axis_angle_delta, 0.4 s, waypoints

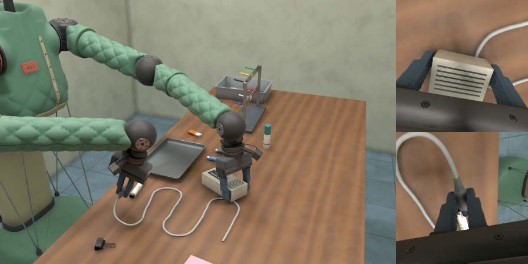R 793 -340 865, -34 -6 -94, -92 -17 34, 14. L 1076 -147 828, 16 -12 -98, -43 -90 5, 80. Camera 1408 -1086 1530, -39 80 -45, 90 44 -1

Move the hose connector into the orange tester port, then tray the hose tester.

right position: 0.0 0.0 0.0; rotation: 0.24 -0.55 -0.80 0.5; gripper: 0.0
left position: 0.0 0.0 -0.1; rotation: -0.21 0.95 -0.23 0.6
